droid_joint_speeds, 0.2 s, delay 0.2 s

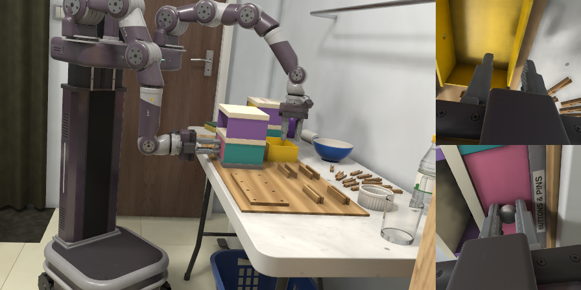R joints -19 85 54 40 -35 -90 91, 456 80 796, 59 81 2, 0 2 -100, 21. L joints 20 75 2 62 5 38 119, 560 361 825, 6 -3 -100, 61 80 1, 40. Torso joints 767. Base. Camera 1343 -950 1124, -63 74 -23, 74 67 11

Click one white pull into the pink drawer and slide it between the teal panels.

[0.00, 0.00, 0.00, 0.00, 0.00, 0.00, 0.00, 1.00, 0.02, 0.35, -0.05, -0.33, 0.00, 0.04, -0.01, 0.58, 0.000, 0.000, 0.000, 0.00]
